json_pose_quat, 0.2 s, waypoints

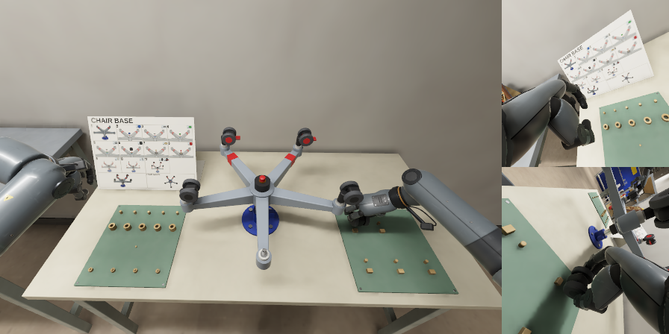R 508 -456 72, 34 -6 -94, 17 99 0, 43, tips 16 17 123, 26 75 125, 6 76 124, -13 40 59. L 602 348 261, 1 0 -100, -98 -17 -1, 10, tips 18 -28 108, 26 -65 109, 6 -43 75, -13 -41 67. Base. Head -10 43. Camera 132 -15 716, 72 -13 -68, -17 -98 0
{"right": {"position": [0.508, -0.456, 0.072], "rotation": [0.173, 0.084, 0.981, -0.016], "gripper": 0.043, "thumb": [0.016, 0.017, 0.123], "index": [0.026, 0.075, 0.125], "middle": [0.006, 0.076, 0.124], "ring": [-0.013, 0.040, 0.059]}, "left": {"position": [0.602, 0.348, 0.261], "rotation": [0.003, -0.766, 0.643, -0.004], "gripper": 0.010, "thumb": [0.018, -0.028, 0.108], "index": [0.026, -0.065, 0.109], "middle": [0.006, -0.043, 0.075], "ring": [-0.013, -0.041, 0.067]}, "base": [0.000, 0.000, 0.000], "head": [-0.175, 0.751]}

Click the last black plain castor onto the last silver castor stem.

{"right": {"position": [0.516, -0.468, 0.162], "rotation": [0.175, 0.004, 0.985, -0.003], "gripper": 0.028, "thumb": [0.020, 0.054, 0.112], "index": [0.024, 0.056, 0.121], "middle": [0.006, 0.058, 0.118], "ring": [-0.013, 0.042, 0.056]}, "left": {"position": [0.603, 0.347, 0.261], "rotation": [0.001, -0.762, 0.648, -0.003], "gripper": 0.011, "thumb": [0.018, -0.027, 0.108], "ring": [-0.013, -0.041, 0.066]}}
